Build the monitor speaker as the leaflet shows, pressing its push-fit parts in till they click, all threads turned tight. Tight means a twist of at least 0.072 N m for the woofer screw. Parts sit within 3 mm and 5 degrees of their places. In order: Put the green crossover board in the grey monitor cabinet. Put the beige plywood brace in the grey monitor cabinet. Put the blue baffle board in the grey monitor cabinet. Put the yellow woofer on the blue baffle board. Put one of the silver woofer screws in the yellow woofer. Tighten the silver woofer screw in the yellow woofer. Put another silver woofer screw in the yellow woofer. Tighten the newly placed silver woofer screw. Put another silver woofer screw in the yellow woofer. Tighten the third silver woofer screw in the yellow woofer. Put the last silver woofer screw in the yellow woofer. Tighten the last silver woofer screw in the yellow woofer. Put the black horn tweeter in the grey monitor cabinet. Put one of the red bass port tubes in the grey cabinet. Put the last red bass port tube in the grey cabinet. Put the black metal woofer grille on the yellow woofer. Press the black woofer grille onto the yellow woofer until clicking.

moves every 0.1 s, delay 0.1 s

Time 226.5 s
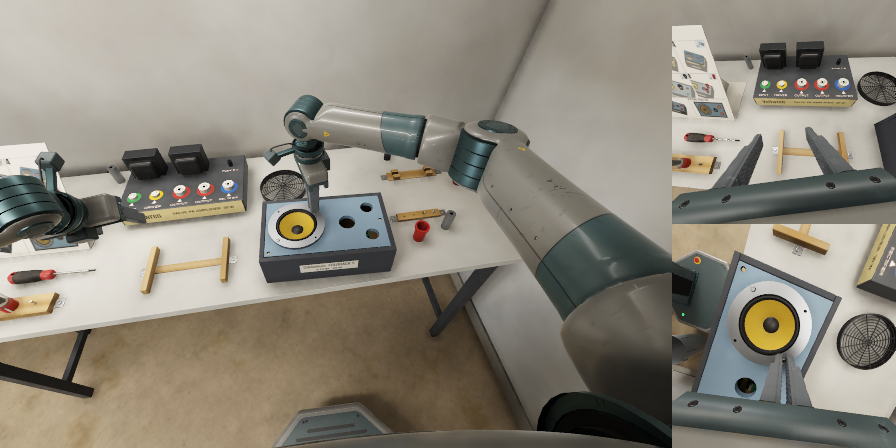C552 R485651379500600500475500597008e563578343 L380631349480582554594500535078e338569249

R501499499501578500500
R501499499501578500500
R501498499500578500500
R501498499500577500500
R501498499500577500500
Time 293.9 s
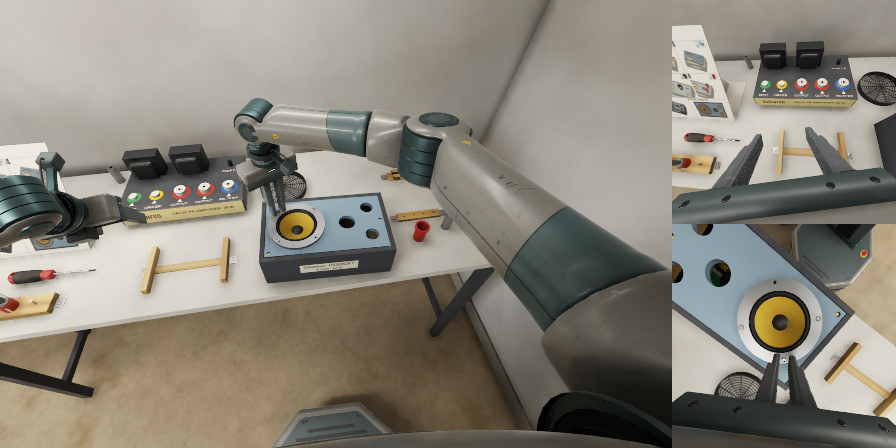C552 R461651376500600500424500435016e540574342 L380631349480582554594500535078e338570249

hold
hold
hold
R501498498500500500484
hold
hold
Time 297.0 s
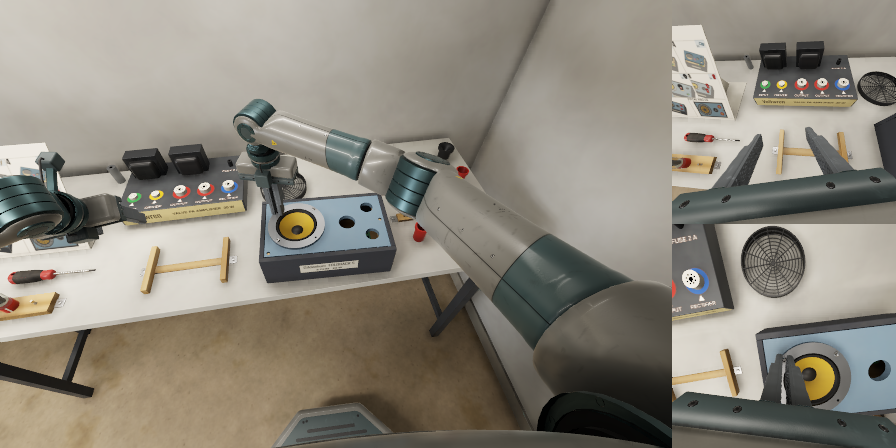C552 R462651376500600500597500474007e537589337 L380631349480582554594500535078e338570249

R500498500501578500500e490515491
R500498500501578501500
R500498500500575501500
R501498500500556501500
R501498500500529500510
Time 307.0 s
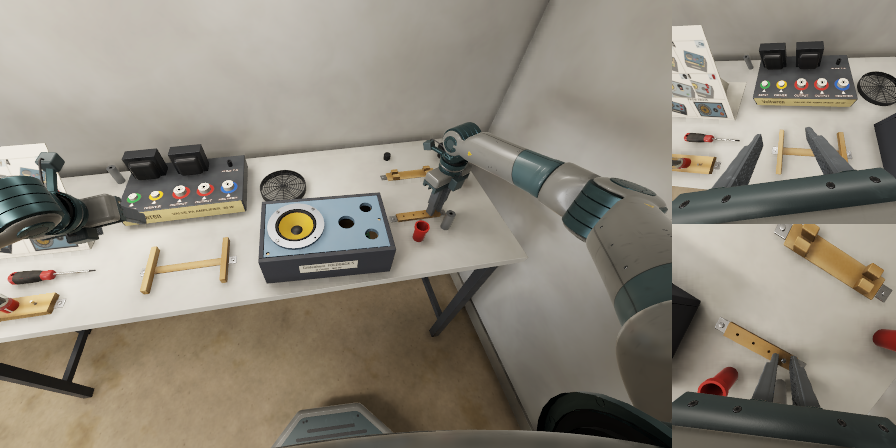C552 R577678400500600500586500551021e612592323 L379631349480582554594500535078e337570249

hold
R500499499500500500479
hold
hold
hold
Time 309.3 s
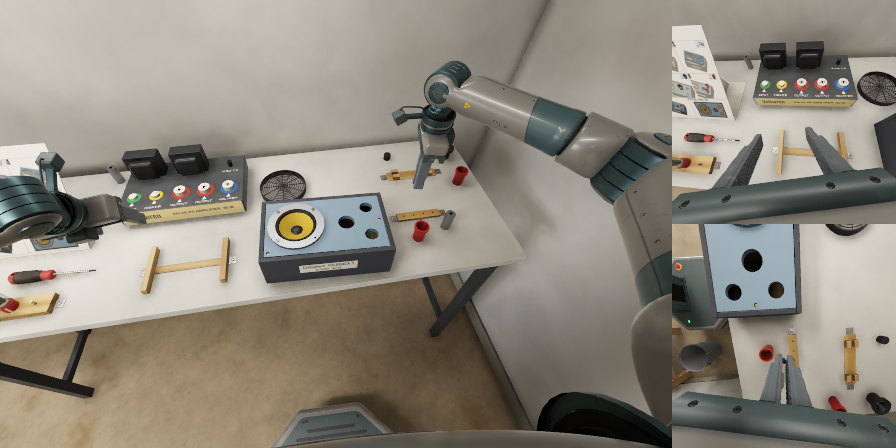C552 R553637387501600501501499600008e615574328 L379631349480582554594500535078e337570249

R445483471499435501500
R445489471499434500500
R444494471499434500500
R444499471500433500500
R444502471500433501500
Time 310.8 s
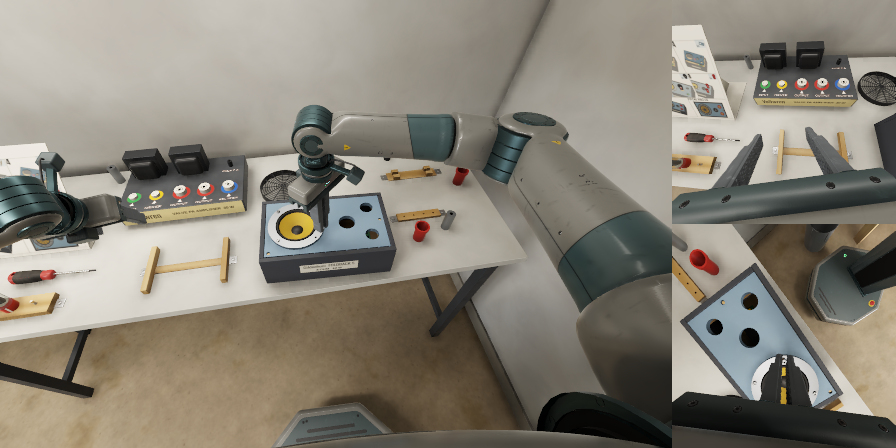C552 R490644356501600500444500417008e575575342 L380631349480582554594500535078e338570249

R494502495
hold
hold
hold
R501501499
R501503499
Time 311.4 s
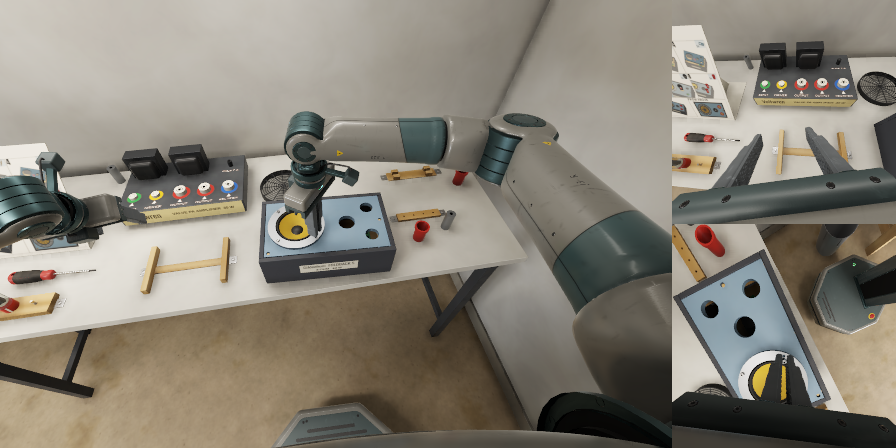C552 R487645355500600500454500411008e572575343 L380631349480582554594500535078e338570249

R501506499
R501508499
R501509499
R501509499
R501507499
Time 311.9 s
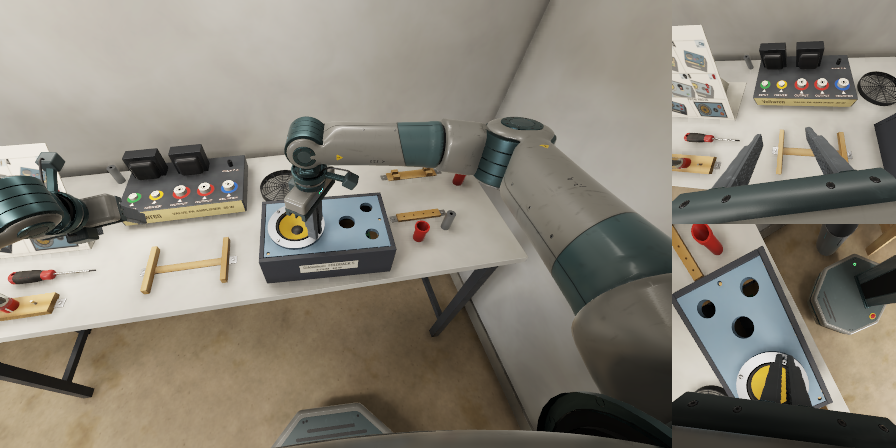C552 R487648355500600500454500411008e572577342 L380631349480582554594500535078e338570249

R501505499
hold
hold
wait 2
R501502499
R502504499
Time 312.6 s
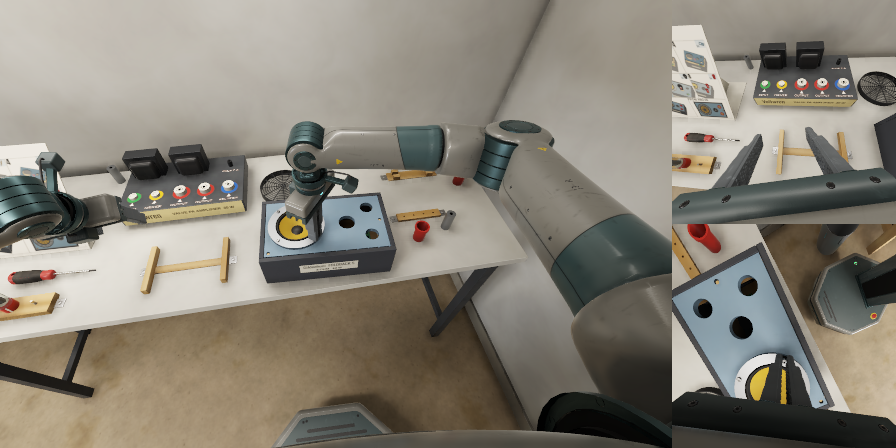C552 R487650355500600500454500411008e572578342 L380631349480582554594500535078e338570249

R502504499
R501502499500504500500
R501501499500523500500
R501501499500546500500
R501501499500564500500
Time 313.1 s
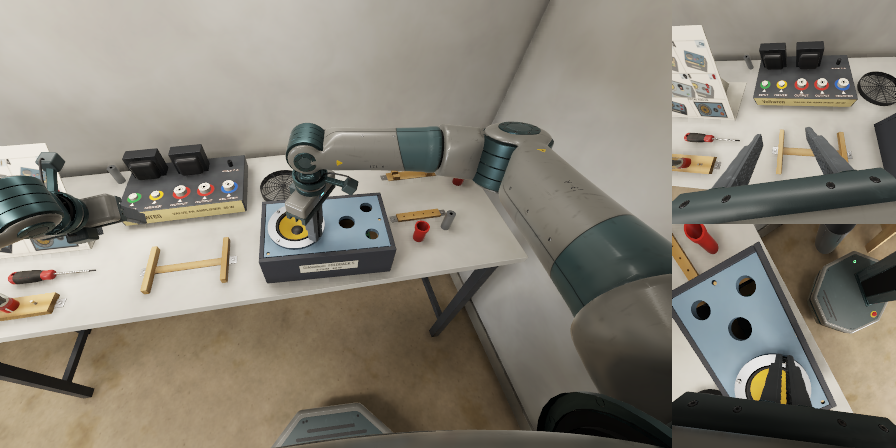C552 R487651355500600500450500414008e572579342 L380631350480582554594500535078e338570249

R501501499500573500500e498519495
R501501499500577500500
R501500499500578500500
R501500499500578500500
R500500499500578500500
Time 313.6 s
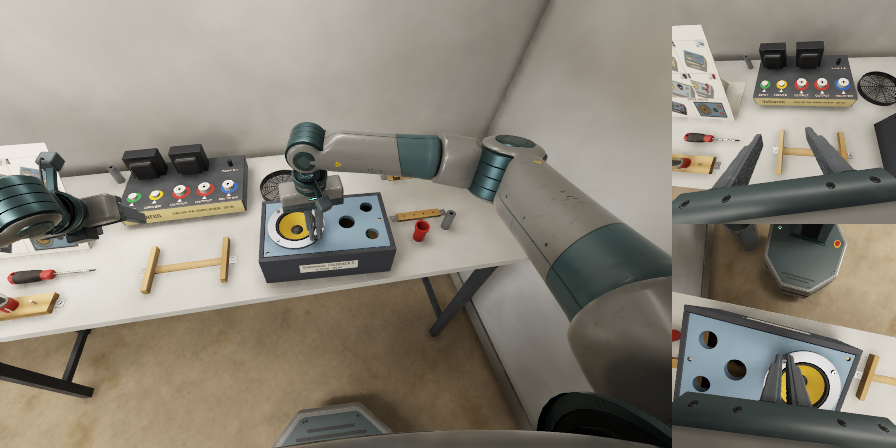C552 R488651355500600500401500489008e571584340 L380631350480582554594500535078e338570249

R500500499500578500500e496522492
R500500499501578501500
R500500499501578501500
R500500499501578500500
R500500499500578501500
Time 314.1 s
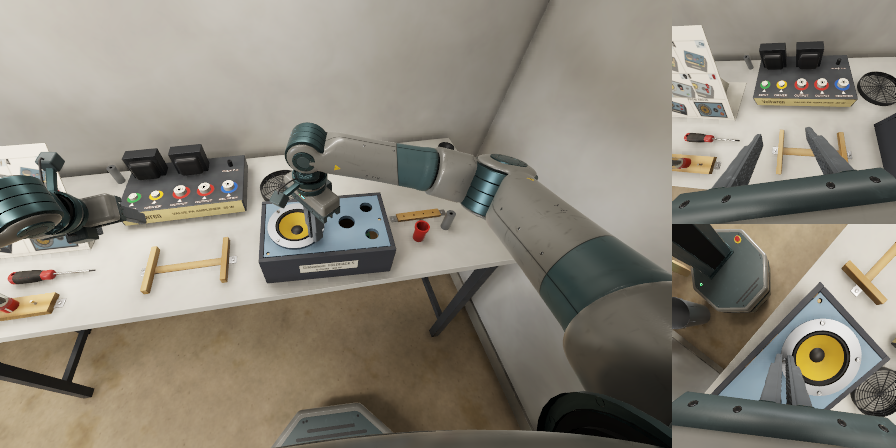C552 R488651355500600500440500580008e570592338 L380631350480582554594500535078e338570249

R500500499500578501500e492525489
R499500499500578501500
R499500500500578500500
R499500500501578500500
R500500500501578500500e488527486
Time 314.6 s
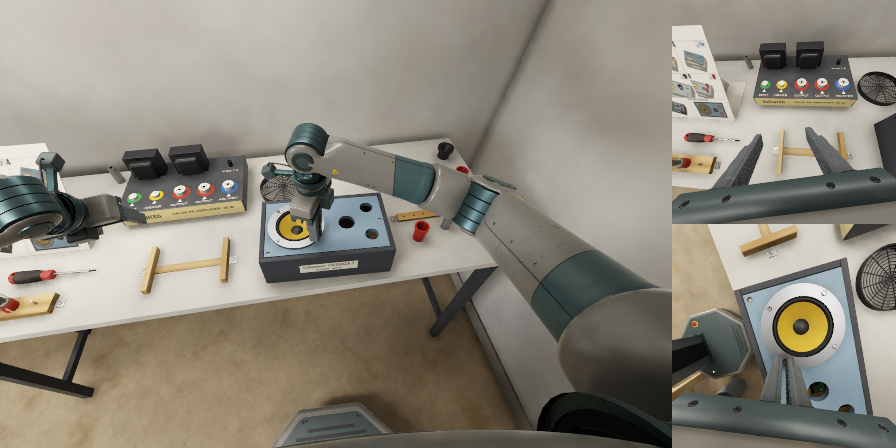C552 R488651355500600500540500592008e568601334 L380631350480582554594500535078e338570249

R500500500501578501500
R500500500501579501500
R500500500501579501500
R500500500501578500500
R500500500501578500500e489515490
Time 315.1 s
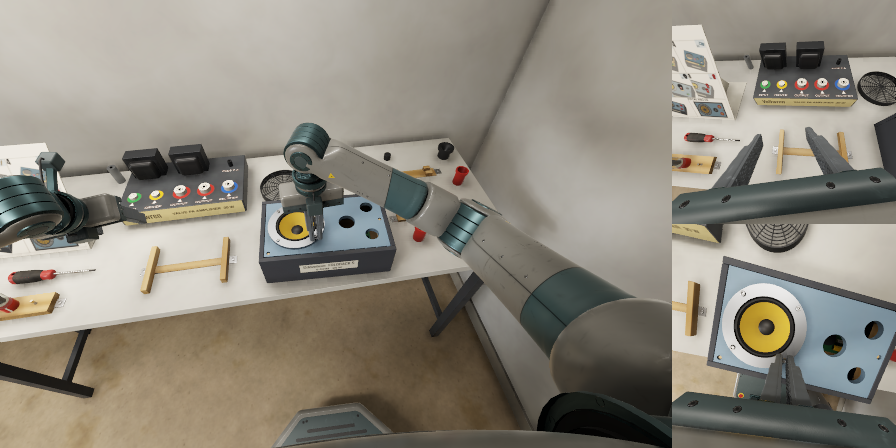C552 R488651355500600500599500511008e563611328 L380631350480582554594500535078e338570249

R500500500500578500500e494507495
R501500500500578500500e498501499
R501500500500574500500e499500500
R501500500501555500500e501497502
R501499500501529500510e505490507
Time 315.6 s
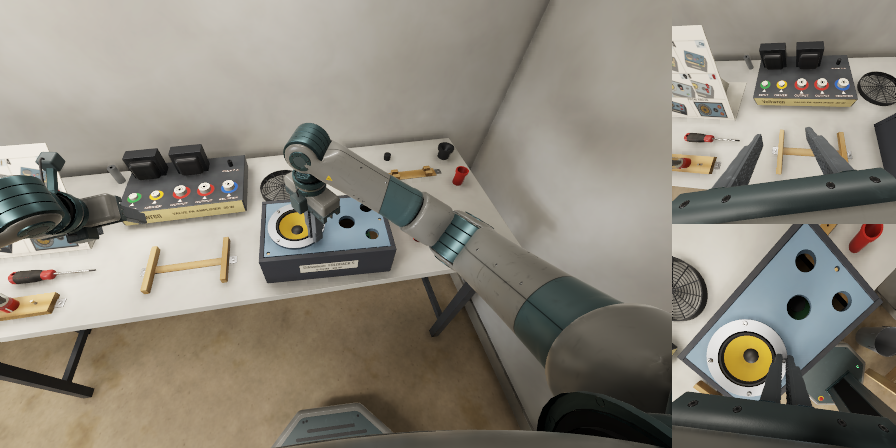C552 R487651355500600500560500420008e561615326 L380631350480582554594500535078e338570249

R500498500501491500508e517468521
R500497500500459500500e526442534
R501497499500437500500e528429537
R503498499499427500500
R503498498499424501500
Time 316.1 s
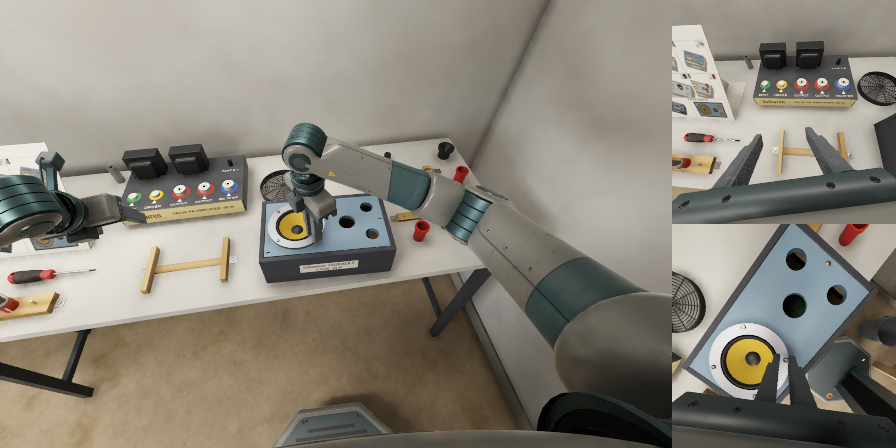C552 R487650355501600501567500426016e567601334 L380631350480582554594500535078e338570249

R502498498499423501500
R502498499499423501500
R501499499500423500500
R501499500500423500500
R501499499500423500500
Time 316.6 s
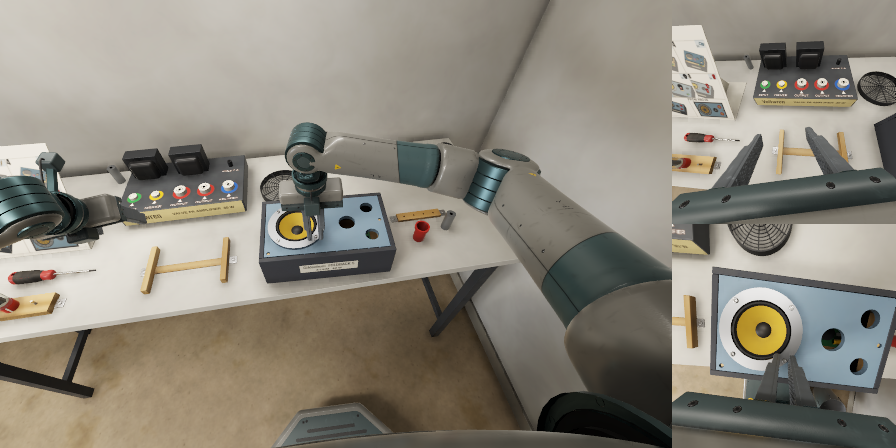C552 R487651355500600500598500519016e571588339 L380631349480582554594500535078e338570249

R501499499500422500500
R501499499500422500500
R501499499500422500500
R502499499500423500500
R501499499500423500500
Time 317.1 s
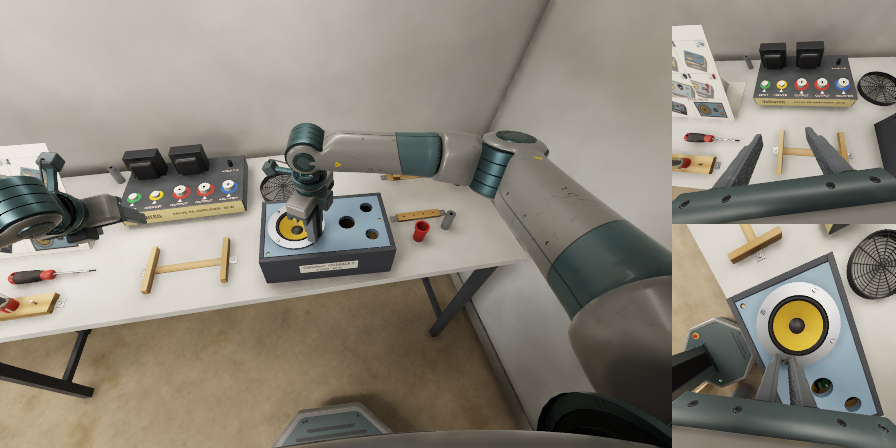C552 R487651355500600500532499595016e571581341 L380631349480582554594500535078e338570249

R501499499499423500500
R501499499500423500500
R501499499500423500500
R501499499500422500500
R502498500500422500500
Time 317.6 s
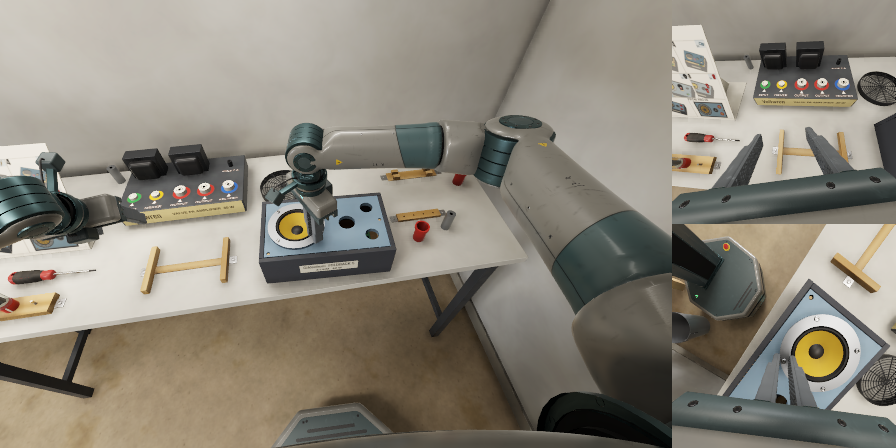C552 R487651355500600500434500575016e571575343 L380631349480582554594500535078e338570249

R501499499500422500500
R501499499500423500500
R501499499500423500500
R501499499500423500500
R501499499500423500500
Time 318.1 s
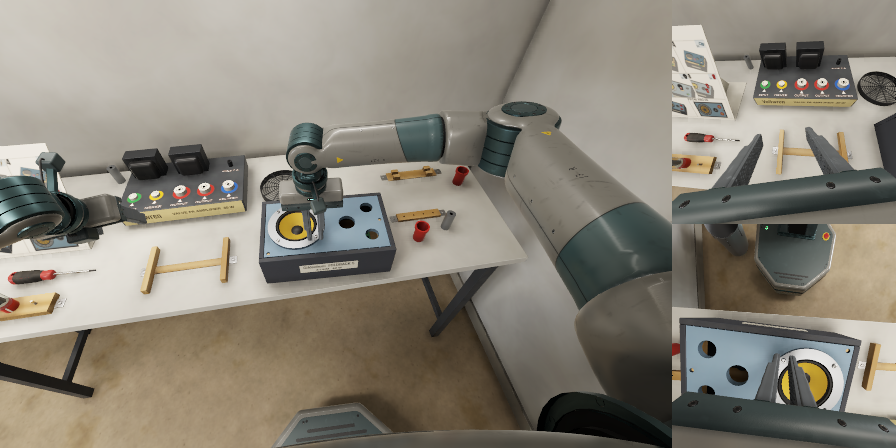C552 R487651355500600500402500481016e571571344 L380631349480582554594500535078e338570249

R501499499500426500500
R501499499500446500500
R502500499500468500500
R501499499
hold
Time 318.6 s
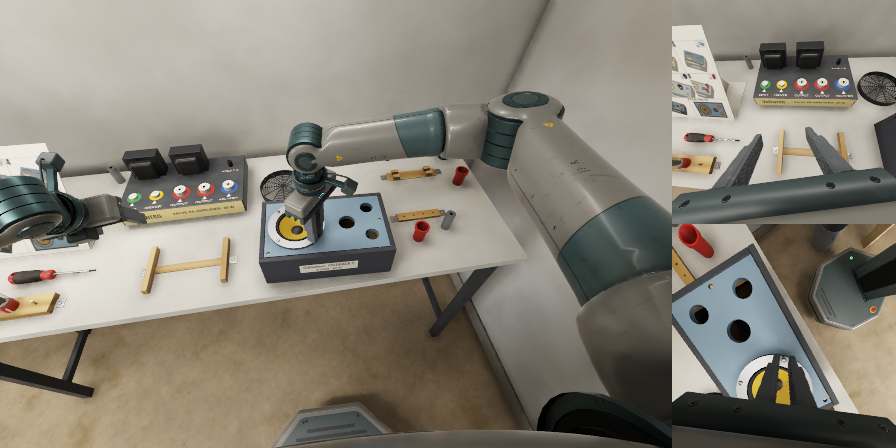C552 R487651355500600500451500413016e571567344 L380631349480582554594500535078e338570249

hold
hold
R501499499500500500484
hold
hold
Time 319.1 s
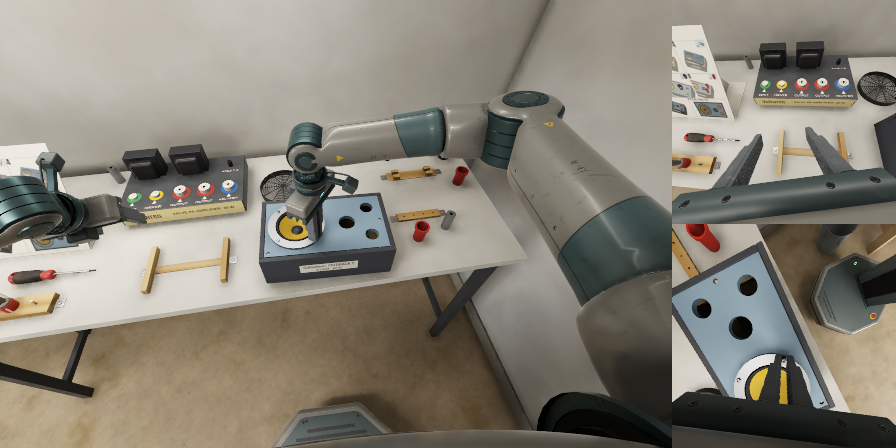C552 R487651355500600500454500411008e571567344 L380631349480582554594500535078e338570249

hold
R501499499500504500500
R501499499500524500500
R501499499500546500500
R501499499500564500500
R501499499500573500500
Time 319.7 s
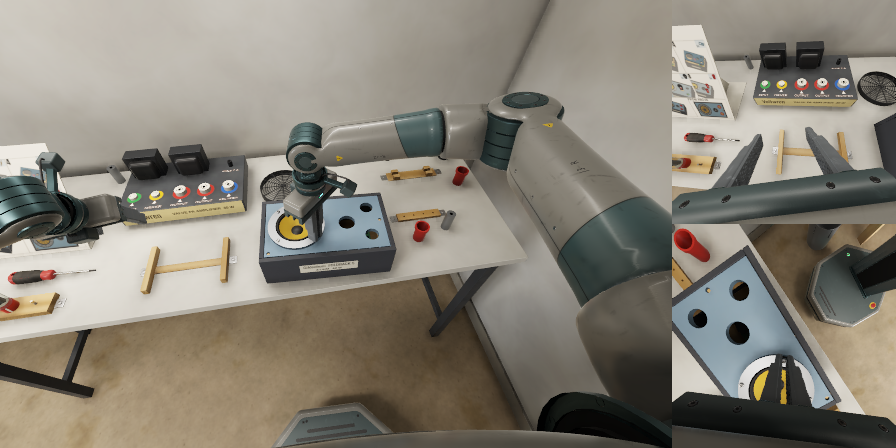C552 R487651355500600500438500421008e571568344 L380631349480582554594500535078e338570249

R501499499500576500500
R501499499500577500500
R501499499500577500500
R501499499500577500500
R500499499500577500500
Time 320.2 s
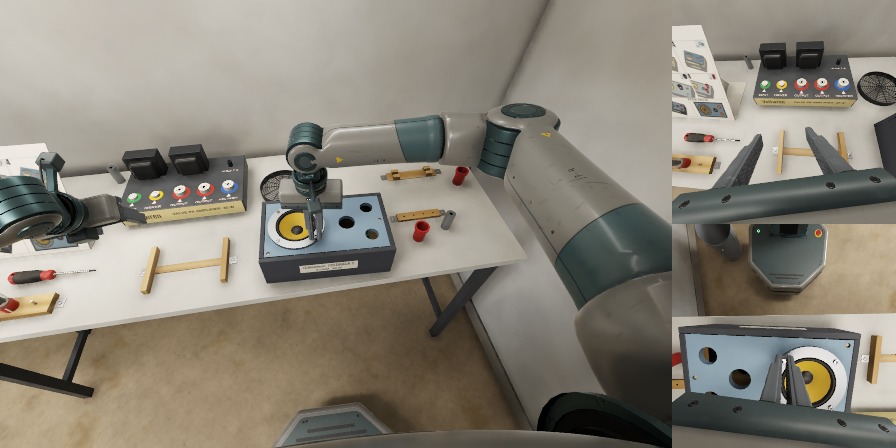C552 R488651355500600500401500510008e571572343 L380631349480582554594500535078e338570249

R500499499500578500500
R500499499500578500500
R500499499500578501500
R500499499501577501500
R500499499501577501500
